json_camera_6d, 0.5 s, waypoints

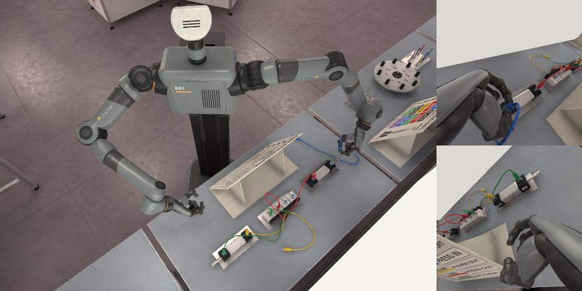R -79 227 1245, 68 -45 58, 39 89 23, 12, tips 17 27 108, 26 66 109, 6 44 75, -13 40 66. L 567 18 1366, -73 39 56, -29 -92 26, 0, tips 13 -36 107, 25 -56 110, 6 -45 64, -14 -43 57. Base. Camera 1314, -4 -54 -84
{"right": {"position": [-0.079, 0.227, 1.245], "rotation": [0.617, -0.067, -0.784, 0.392, 0.890, 0.233], "gripper": 0.012, "thumb": [0.017, 0.027, 0.108], "index": [0.026, 0.066, 0.109], "middle": [0.006, 0.044, 0.075], "ring": [-0.013, 0.040, 0.066]}, "left": {"position": [0.567, 0.018, 1.366], "rotation": [-0.620, -0.030, -0.784, -0.289, -0.920, 0.264], "gripper": 0.000, "thumb": [0.013, -0.036, 0.107], "index": [0.025, -0.056, 0.110], "middle": [0.006, -0.045, 0.064], "ring": [-0.014, -0.043, 0.057]}, "base": [0.000, 0.000, 0.000]}

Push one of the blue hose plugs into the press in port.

{"right": {"position": [-0.079, 0.227, 1.245], "rotation": [0.617, -0.068, -0.784, 0.394, 0.889, 0.233], "gripper": 0.012, "thumb": [0.017, 0.027, 0.108], "index": [0.025, 0.066, 0.109], "middle": [0.006, 0.044, 0.075], "ring": [-0.013, 0.041, 0.066]}, "left": {"position": [0.588, 0.055, 1.379], "rotation": [-0.512, -0.004, -0.859, -0.449, -0.852, 0.271], "gripper": 0.001, "thumb": [0.021, -0.054, 0.097], "index": [0.024, -0.037, 0.096], "middle": [0.006, -0.045, 0.064], "ring": [-0.013, -0.043, 0.057]}, "base": [0.000, 0.000, 0.000]}
